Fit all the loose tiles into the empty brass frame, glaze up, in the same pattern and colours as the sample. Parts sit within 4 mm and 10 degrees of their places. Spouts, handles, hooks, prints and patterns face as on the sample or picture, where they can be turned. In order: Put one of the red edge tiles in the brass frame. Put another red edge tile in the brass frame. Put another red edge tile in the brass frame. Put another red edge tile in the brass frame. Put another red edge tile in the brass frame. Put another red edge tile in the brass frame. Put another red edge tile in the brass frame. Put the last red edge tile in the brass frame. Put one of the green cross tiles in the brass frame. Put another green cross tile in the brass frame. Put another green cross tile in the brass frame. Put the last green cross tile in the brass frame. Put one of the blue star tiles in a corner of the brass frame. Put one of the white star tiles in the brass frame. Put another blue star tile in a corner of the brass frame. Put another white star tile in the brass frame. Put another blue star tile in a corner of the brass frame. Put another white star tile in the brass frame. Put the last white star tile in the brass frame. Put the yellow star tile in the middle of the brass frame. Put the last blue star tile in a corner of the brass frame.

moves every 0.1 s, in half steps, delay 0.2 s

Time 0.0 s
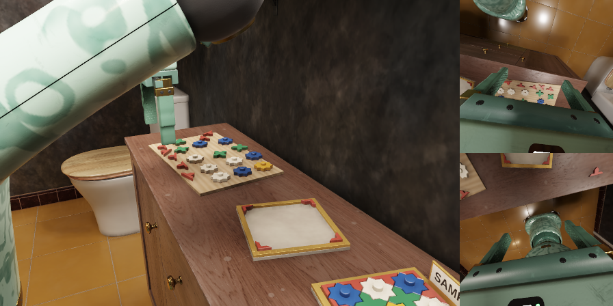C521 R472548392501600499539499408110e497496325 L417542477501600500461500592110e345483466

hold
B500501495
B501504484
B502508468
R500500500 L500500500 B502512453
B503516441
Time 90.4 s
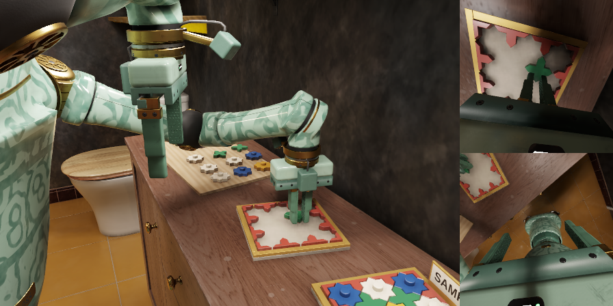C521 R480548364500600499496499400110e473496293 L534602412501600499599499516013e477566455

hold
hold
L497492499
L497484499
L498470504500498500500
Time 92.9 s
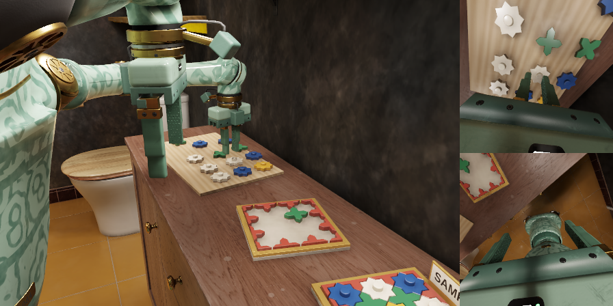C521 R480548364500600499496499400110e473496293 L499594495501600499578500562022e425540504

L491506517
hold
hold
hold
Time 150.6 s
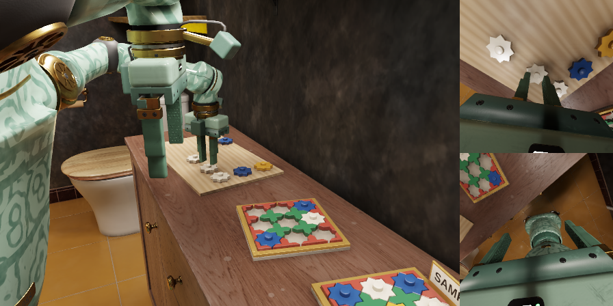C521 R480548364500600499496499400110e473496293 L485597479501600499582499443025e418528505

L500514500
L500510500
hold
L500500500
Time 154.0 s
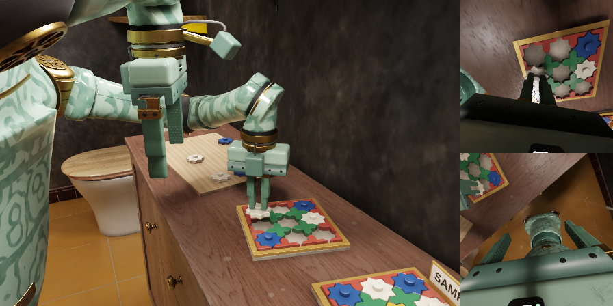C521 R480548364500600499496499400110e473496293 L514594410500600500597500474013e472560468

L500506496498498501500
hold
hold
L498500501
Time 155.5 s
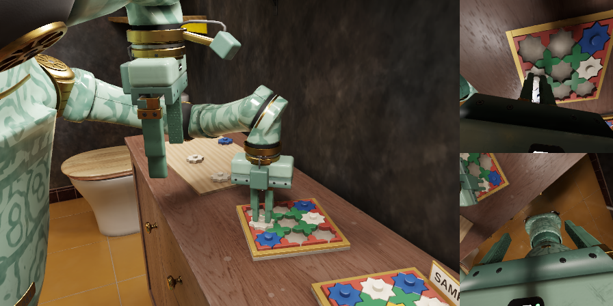C521 R480548364500600499496499400110e473496293 L515599408500600499597500476013e473564464

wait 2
L500500500
hold
L500500500502500499512
hold
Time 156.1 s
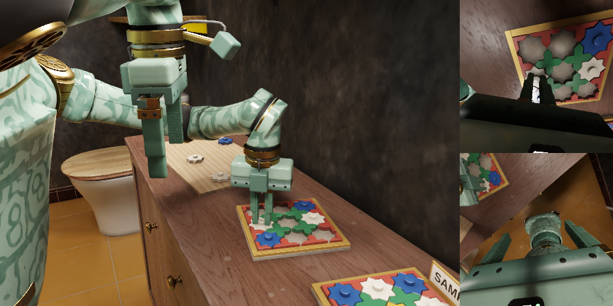C521 R480548364500600499496499400110e473496293 L515600408500600499597500476013e473565464

hold
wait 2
L500492500
L498484501
L498472504
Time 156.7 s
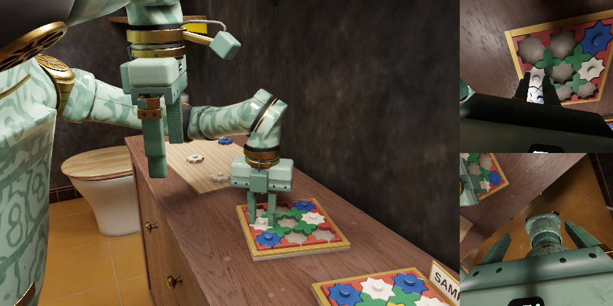C521 R480548364500600499496499400110e473496293 L515600408500600500597500476025e473565464

L496466509
L497468530498502501500e493484523
L494478552498504501500
L491490579500504500500
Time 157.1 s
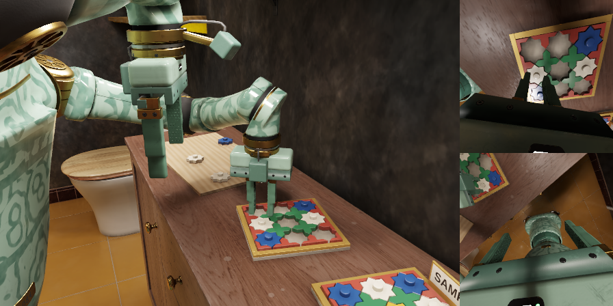C521 R480548364500600499496499400110e473496293 L514594411500600499597500476025e473560467

L488496595500504500500
L486500603500504500500
L487500605500506500500e443504557
L488500607e441504550
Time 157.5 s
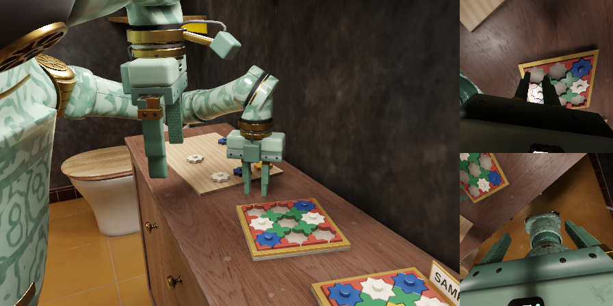C521 R480548364500600499496499400110e473496293 L513592427501600499596499473025e466559476

L488502607500504500500e441498546
L487504605502504499500e443496540
L487508605502504499500e445498537
L488510595501504502500e452498528
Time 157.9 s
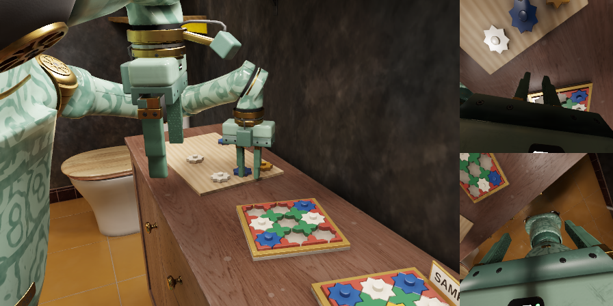C521 R480548364500600499496499400110e473496293 L510593453501600499595498469025e451559490

L490510582501504502500
L491508561502504499500
L494508541502504499500
L498506520
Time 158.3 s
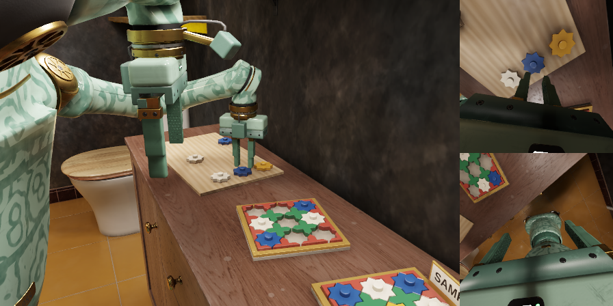C521 R480548364500600499496499400110e473496293 L508595470501600499594499466025e442559495

L500504507
hold
hold
hold
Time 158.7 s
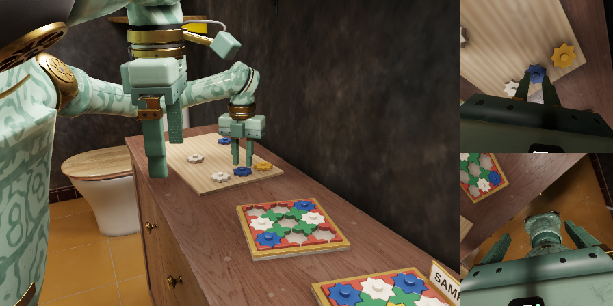C521 R480548364500600499496499400110e473496293 L508596473501600500594499465025e440559495

L497506499
L496512498
L498514497
L499510498
L498506501
hold
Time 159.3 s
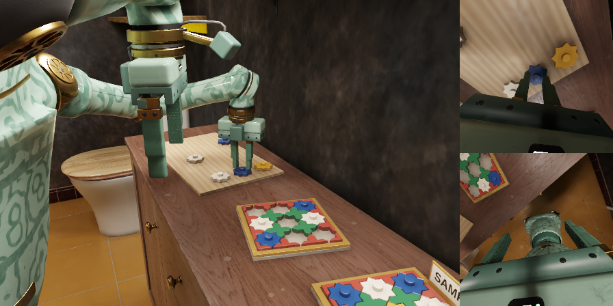C521 R480548364500600499496499400110e473496293 L508599473501600500594499466025e440560495

hold
hold
L500498500500500500475
hold
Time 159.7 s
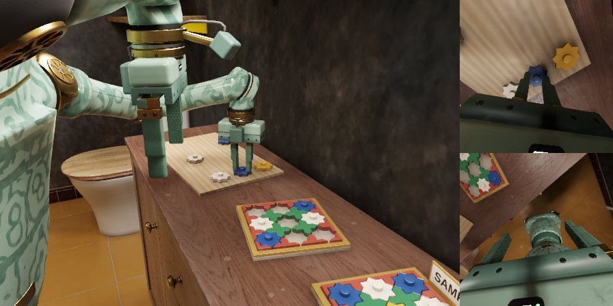C521 R480548364500600499496499400110e473496293 L508599473501600500594499466025e440560495

hold
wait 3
L499492498
L499482498
L498468497
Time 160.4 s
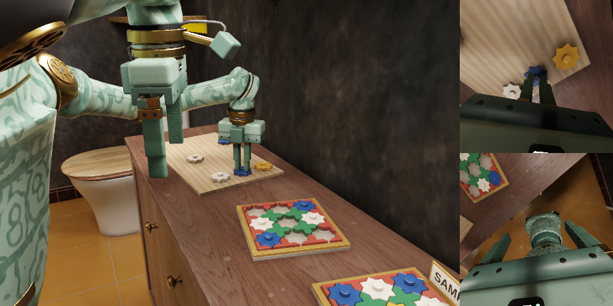C521 R480548364500600499496499400110e473496293 L508599473501600499594499466013e440560495

L498460489500502500500
L502464468500508500500
L506476443500510500500
L508490419500512500500
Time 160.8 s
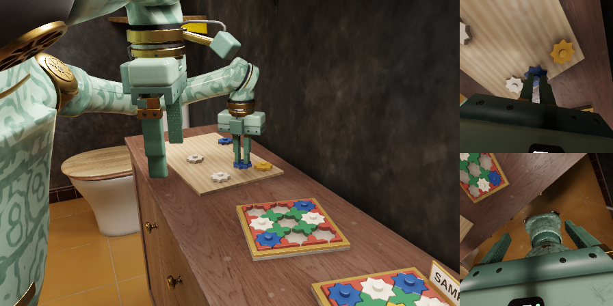C521 R480548364500600499496499400110e473496293 L508592470501600500593499463013e442557495

L510496402500514500500
L510500394498514501500e556518461
L510502390497514499500e558522452
L510506390499514498500e556510453
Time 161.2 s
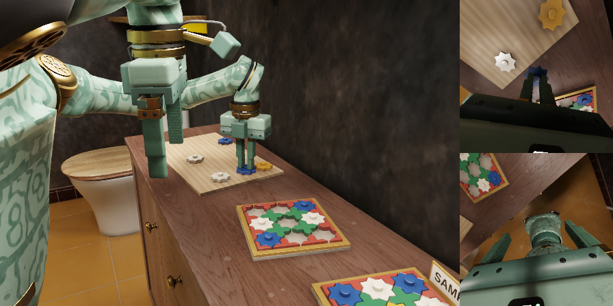C521 R480548364500600499496499400110e473496293 L510591453501600500590499456013e449557491

L508508395500514500500e553500453
L508512410500512500500e547506454
L508514426497512499500
L505514449497510499500
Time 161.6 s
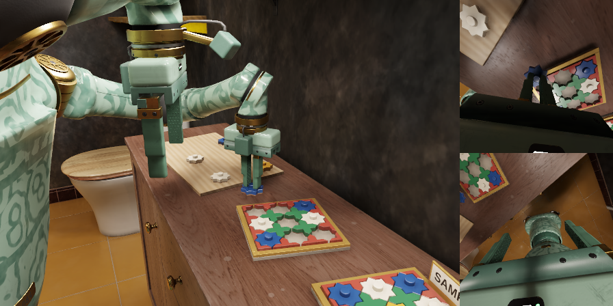C521 R480548364500600499496499400110e473496293 L512592431501600500585499447013e462559481

L501510469500506500500
L499508487500504500500
L500506496
hold
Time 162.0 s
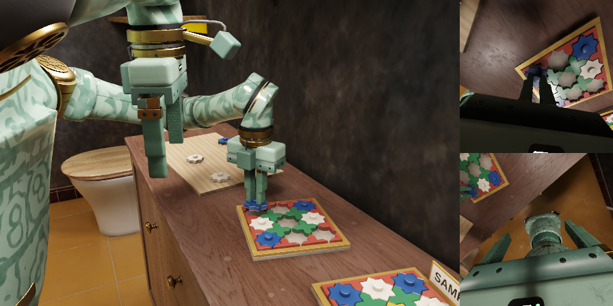C521 R480548364500600499496499400110e473496293 L513596421501600499581499441013e467562474

hold
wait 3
L498500501
L498502501
L498508501500498500500
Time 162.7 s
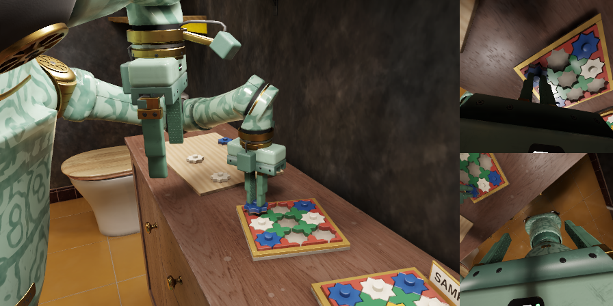C521 R480548364500600499496499400110e473496293 L513596421501600499581499441013e467563474

L500510500
L500512500
L498512501
L497508499
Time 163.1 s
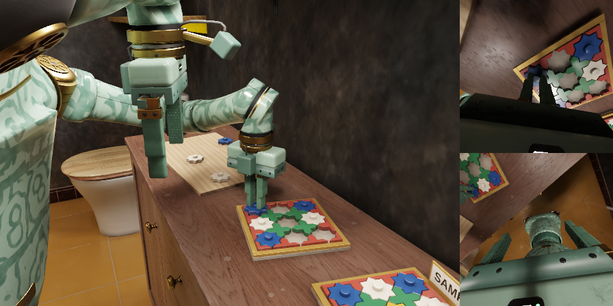C521 R480548364500600499496499400110e473496293 L513598421501600499581499442013e466564474

L499504498
hold
hold
hold
